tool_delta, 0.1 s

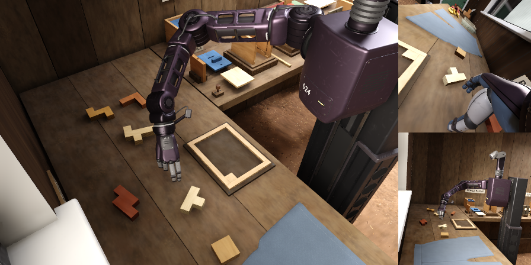R -84 730 562, 0 100 0, 19 0 -98, 66, tips 13 0 104, 20 79 106, 5 79 106, -8 33 55, -18 33 50. Base. Camera 795, -1 72 70, 100 1 0

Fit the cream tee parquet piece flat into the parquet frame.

R517536505500500457502t500499500i500501500m500501500r500500500l500500499 B500500500
